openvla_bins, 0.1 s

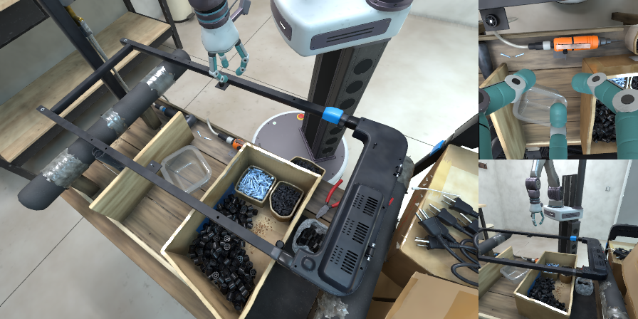R -22 -205 536, 18 41 89, 39 80 -45, 31, tips 0 -28 123, 17 10 123, -17 10 123. Camera 659, -11 -48 -87

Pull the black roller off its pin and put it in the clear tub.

118 123 139 126 128 124 51 128 125 128 129 129 127 127 129 127
